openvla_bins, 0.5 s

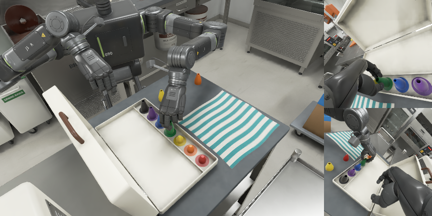R -177 -62 676, 8 69 72, 73 45 -51, 21, tips 15 22 124, 15 72 125, 6 43 74, -10 40 66, -21 39 59. L 26 51 712, 8 73 67, 36 -65 67, 14, tips 15 -32 125, 23 -60 126, 7 -60 126, -10 -43 56, -22 -42 51. Base. Camera 1508, -8 -69 -72

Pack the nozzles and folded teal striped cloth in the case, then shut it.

128 128 128 128 128 128 55 128 128 128 128 128 128 128 128 128 128 128 128 128 128 128 128 133 133 128 128 128 0 128 129 128 128 127 128 128 128 128 128 128 128 128 128 128 128 128 128
